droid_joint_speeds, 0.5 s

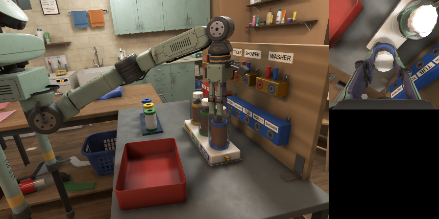R joints -13 113 87 49 75 107 8, 845 -149 193, 0 0 -100, 73 69 0, 42. Torso joints 618. Base. Camera 597 -746 435, 9 93 -35, 99 -13 -9

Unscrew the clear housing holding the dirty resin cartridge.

[0.02, 0.06, 0.13, -0.03, -0.12, -0.04, -2.04, 0.72, 0.000, 0.000, 0.000, 0.000]
